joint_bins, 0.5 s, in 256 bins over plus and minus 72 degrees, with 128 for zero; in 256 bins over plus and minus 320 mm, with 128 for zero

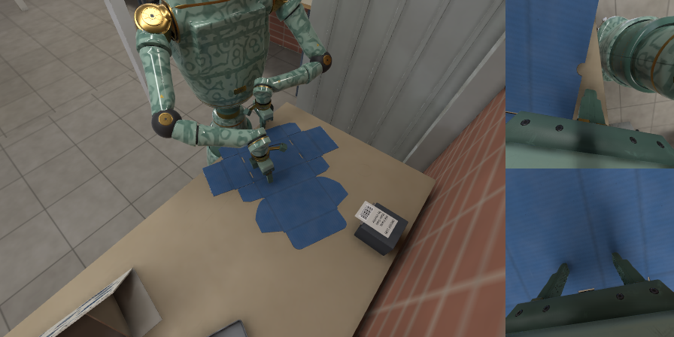R joints 60 24 -86 84 86 -80 2, 453 -75 16, 3 17 -99, 99 -15 0, 80. L joints 45 26 -94 119 74 -111 34, 227 62 12, 0 0 -100, -99 13 0, 0. Torso joints 386. Base. Camera 917 -411 836, -50 30 -81, 54 84 -2

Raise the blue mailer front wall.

128 128 128 129 128 128 128 185 129 128 129 126 129 129 126 0 128 128 128 128
